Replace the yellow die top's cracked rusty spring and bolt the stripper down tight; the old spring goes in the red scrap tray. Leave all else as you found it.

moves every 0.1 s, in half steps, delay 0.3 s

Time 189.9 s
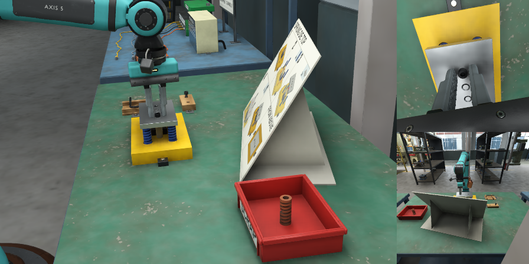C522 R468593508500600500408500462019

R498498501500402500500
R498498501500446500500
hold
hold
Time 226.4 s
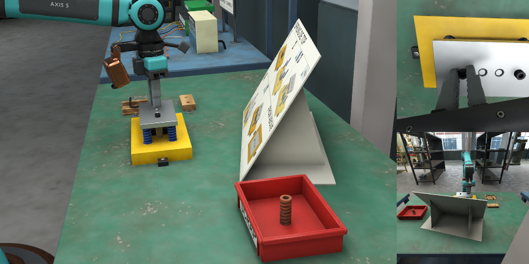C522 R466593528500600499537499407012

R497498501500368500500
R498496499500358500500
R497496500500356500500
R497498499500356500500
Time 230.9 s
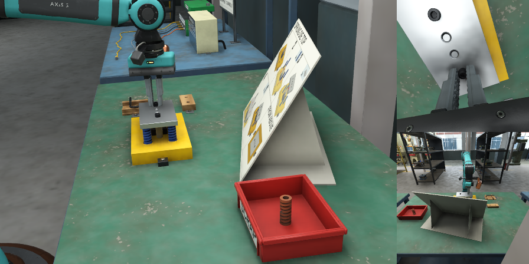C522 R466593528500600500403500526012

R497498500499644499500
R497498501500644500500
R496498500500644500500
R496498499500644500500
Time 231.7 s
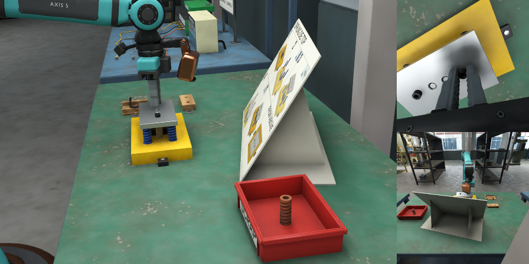C522 R466593528500600500535500594012

R497498500500644500500
R497498501499644502500
R498498501499644502500
R498498502500644502500
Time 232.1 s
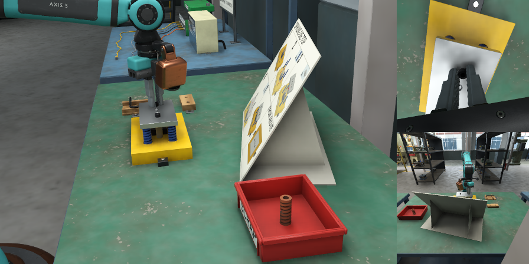C522 R466593528501600500593499537012

R498498500502644500500
R498498501502644499500
R498498501502636499500
R497498500500598500500
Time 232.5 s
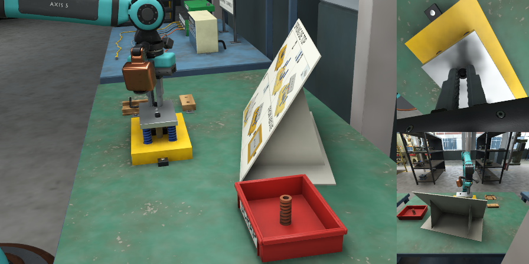C522 R466593528500600499590500457012

R497498500
hold
hold
hold
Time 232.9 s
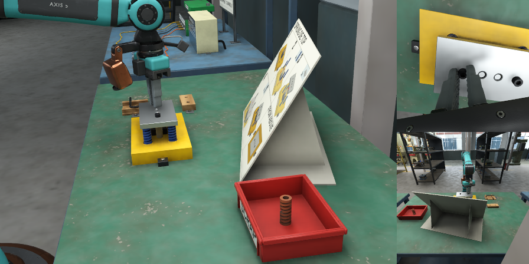C522 R466593528500600500540500408012

R497498501500454500510
R497498501500408500507
R497498501500370500500
R498498499500360500500
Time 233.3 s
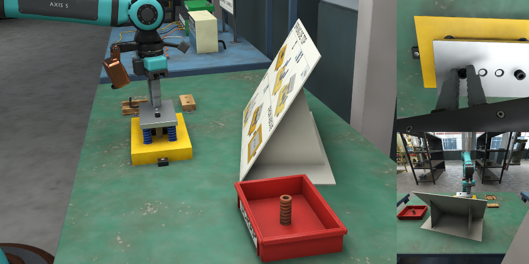C522 R466593528500600500538500407015

R499498499500356500500
R497496499500356500500
R498496501500356500500
R498496500500356500500
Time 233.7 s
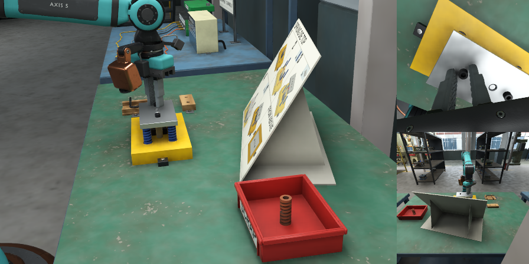C522 R466593528500600500588500453019

R498498500500356500500
R498498500500356498500
R497498501501356498500
R497498500501356498500
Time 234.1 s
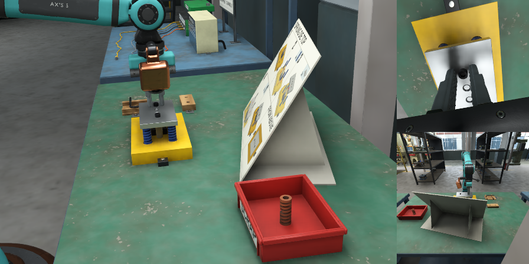C522 R466593528500600500594500534019

R497498500499356498500
R497498499499356498500
R498496501500356500500
R498496500500356500500
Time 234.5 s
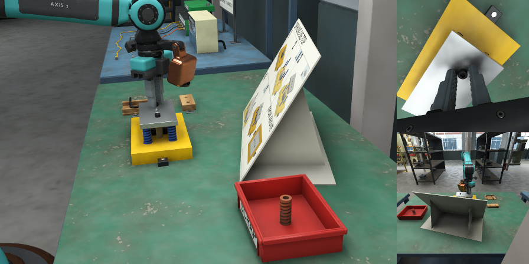C522 R466593528500600500538500592019

R498496500500356500500
R498498499500356500500
R497498501500356500500
R497498500500356500500
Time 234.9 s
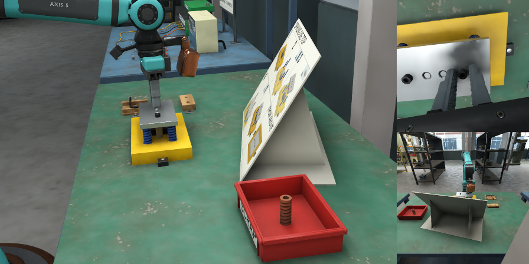C522 R466593528500600500457500590019

R497498499500356500500
R497496499500356500500
R498496500500356502500
R498496500500356502500
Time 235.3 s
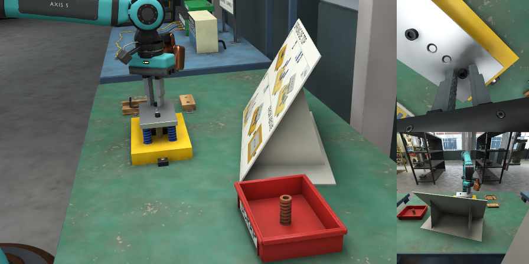C522 R466593528500600500404501529019

R498498500500356502500
R498498499500356500500
R497498500500356500500
R498498501500364500500
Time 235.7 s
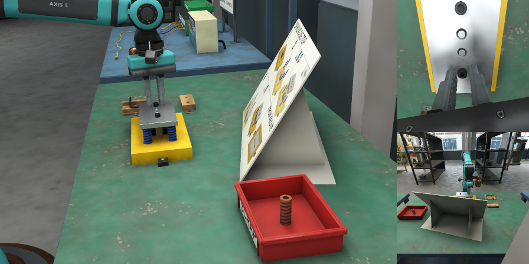C522 R466593528500600500414500449019

R498498501500402500500
R498498501500446500500
hold
hold
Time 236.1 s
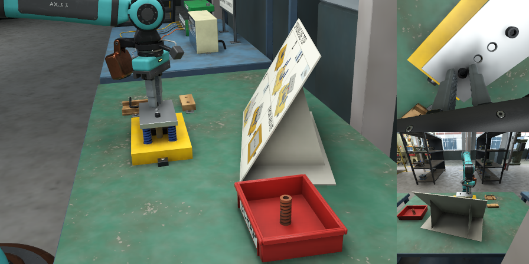C522 R466593528500600500478500402019

hold
hold
R498498500500546500481
R498498500500594500500
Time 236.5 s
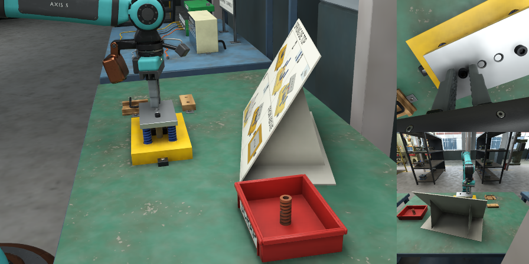C522 R466593528500600500493500400019

R498498500500632500500
R498498501500642500500
R497498499500644500500
R497498500500644500500
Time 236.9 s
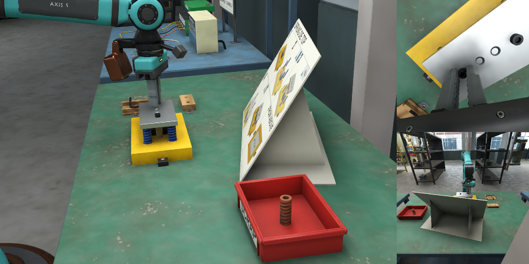C522 R466593528500600500454500411012

R498498499500644500500
R498498499500644500500
R498498499500644500500
R498498500500644498500
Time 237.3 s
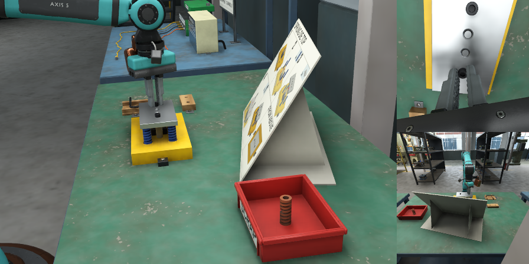C522 R466593528500600500403500474012

R498498500500644498500
R497498499499644498500
R497498499500644500500
R497498500500644500500
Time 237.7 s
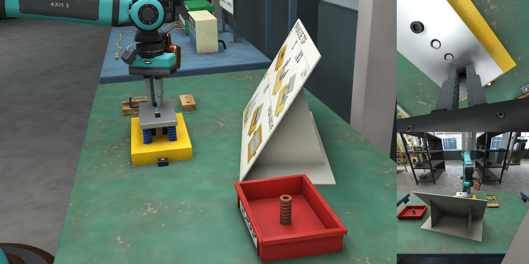C522 R466593528500600500416500554012

R496498499500644500500
R496496500500644500500
R496496499500644500500
R496496500498644500500
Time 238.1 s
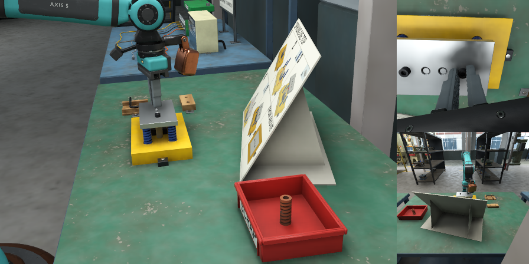C522 R466593528500600501483500599012

R496496501499644502500
R496496500499644503500
R496496501500644500500
R497496500500644500500
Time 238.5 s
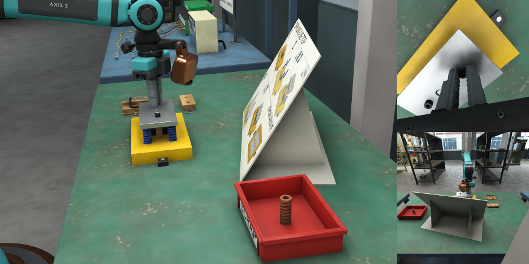C522 R466593528501600500562500579012

R497496501500644500500
R498496501500644500500
R498496502500644500500
R498496500500644500500
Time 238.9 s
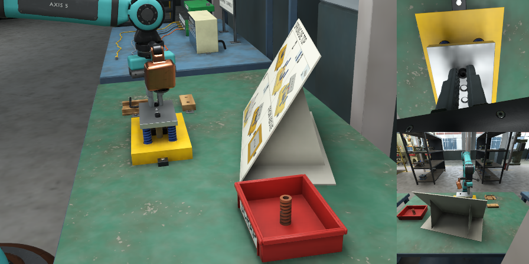C522 R466593528500600500600500507012

R497498499501644502500
R497498499501638502500
R497498500501600501500
hold
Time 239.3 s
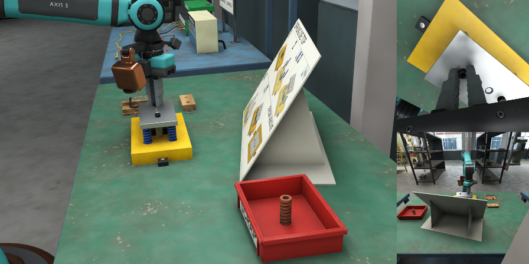C522 R466593528500600500573499432013

hold
hold
hold
R497498501501500498510
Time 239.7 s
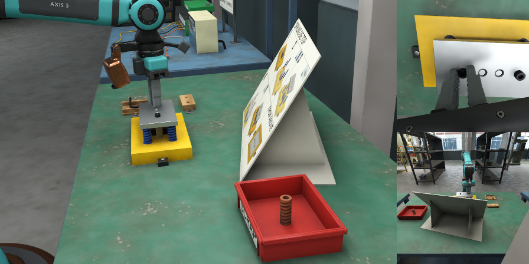C522 R466593528500600500537500407013

hold
hold
hold
R497494501498500499500
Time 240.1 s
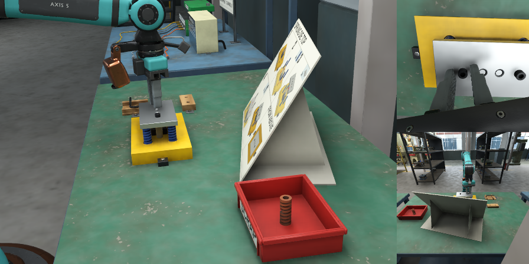C522 R466593528500600500537500407022

R493476506496494499500
R488458514494486498500
R476454533491474496500
R464462552487466494496
R455476567486460491500
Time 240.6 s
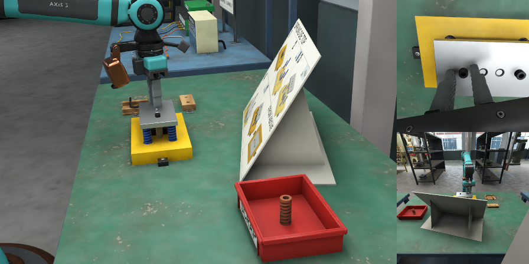C522 R466591529501600499538499408022

R453484575485458490500
R451492575487456490500
R451494576488456489500
R454496576489456488500
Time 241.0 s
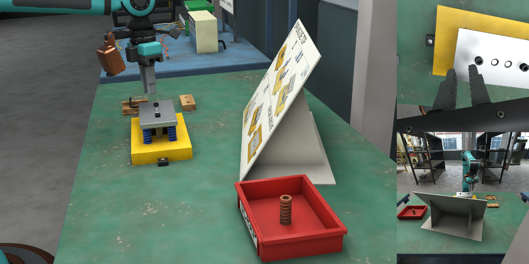C522 R460586537505600493555491417018

R454496577488456486500
R454498577490458487500
R453498578491456486500
R453496577492456486500
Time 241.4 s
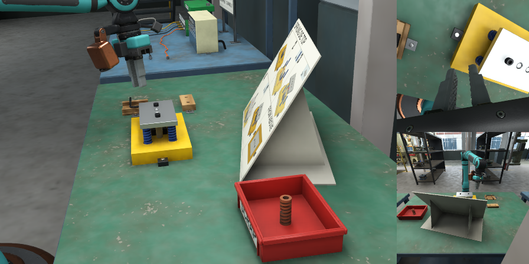C522 R453585550514598488573481434018

R453498578493456485500
R454502578494456485500
R458510580497458484500
R460522578498456484500
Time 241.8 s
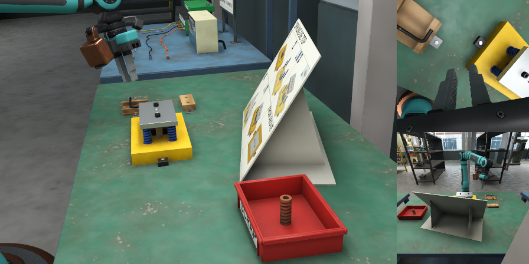C522 R445585563525596486585472456018

R468536574498456482500
R476554564497456482500
R486566552498456482500
R497574539500458484500
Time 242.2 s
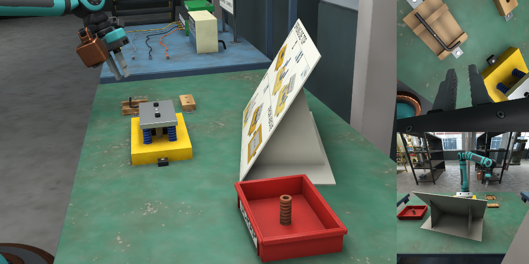C522 R438587576536593491590463479018

R504574524503460484500
R506554512502470488500
hold
R500508500
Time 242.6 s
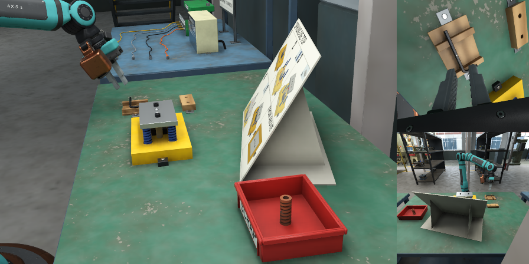C522 R436598585547588500588453502018

hold
hold
hold
hold
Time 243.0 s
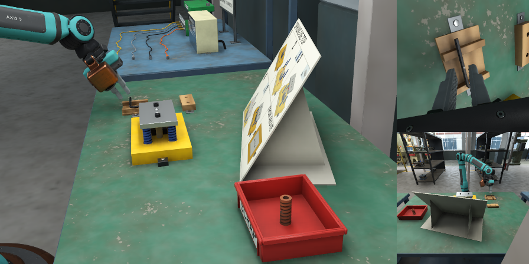C522 R437604586550586506586450511018

R501498496
hold
hold
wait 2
R508516501
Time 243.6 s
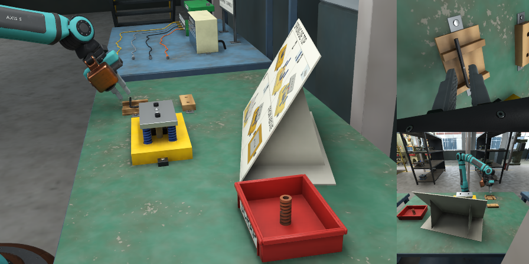C522 R437604586550586506586450511018

R516530500
R520538501
R518532500
hold
R504508500
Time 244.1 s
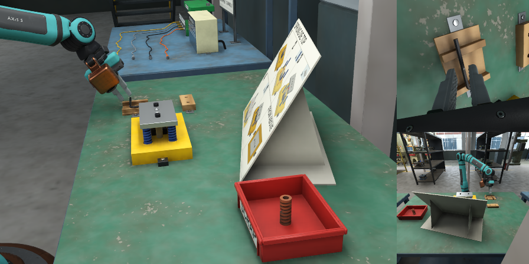C522 R439607586550587506586450511018

hold
R498498500500500500482
hold
hold
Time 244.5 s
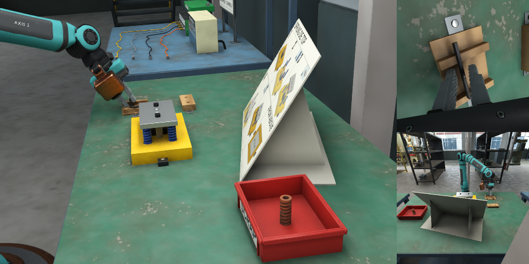C522 R441610586550587506586450511018

hold
hold
hold
R498484498
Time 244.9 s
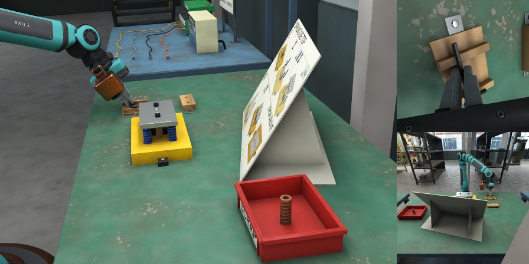C522 R441610586550587506586450511006

R498470498498498500500
R495460493488488502500
R491460489477478505500
R488462486469470505500
R487462483464466505500
R488462478463466506500
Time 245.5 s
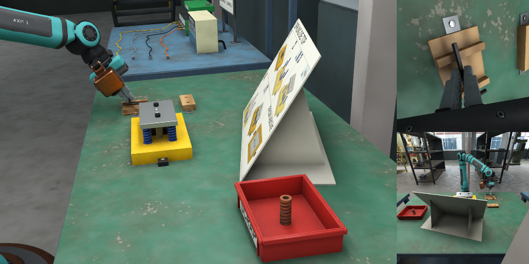C522 R441606586549587504586451515006

R490460475464466506500
R494460471464466506500
R495460468465466506500
R497460463464466505500
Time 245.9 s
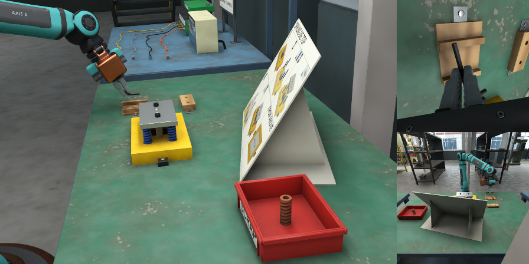C522 R439600583546589496582459541006

R499462457464466506500
R501464454464466507500
R504464452463466507500
R505466448465466506500
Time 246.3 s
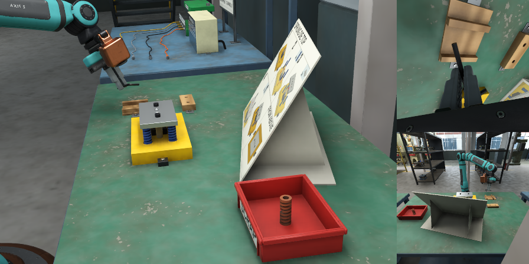C522 R438594578545589487573473563006

R507470444463466506500
R509474440464466505500
R511476439465466505500
R513478438464466506500
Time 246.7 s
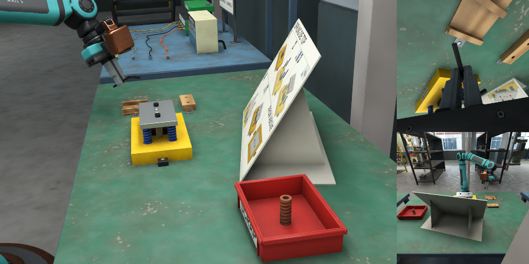C522 R439588570545587478559491580006

R514480438464466506500
R517482438464464504500
R517484438465466504500
R517486438463466505500
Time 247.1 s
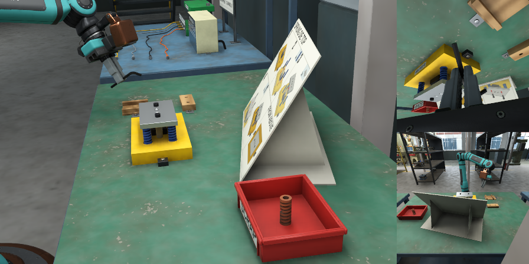C522 R441585560547583469541510590006

R518486438464466505500
R521488439464466505500
R520486441464466506500
R521486442464466506500
